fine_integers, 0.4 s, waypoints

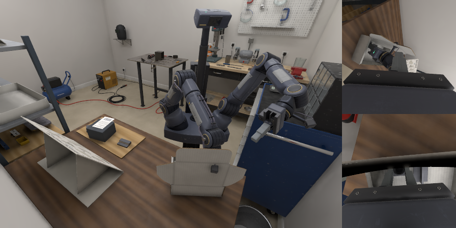R 577 20 30, 26 2 -97, 5 -100 0, 27. L 556 150 289, 53 -69 -50, 30 -40 87, 0. Base. Camera 986 -113 640, -84 -7 -53, -9 100 1
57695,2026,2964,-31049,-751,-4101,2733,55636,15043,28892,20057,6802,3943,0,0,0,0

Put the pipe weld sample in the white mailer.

57691,1992,2882,-31069,-751,-4096,3833,55668,15062,28881,20074,6800,3951,11,11,11,0
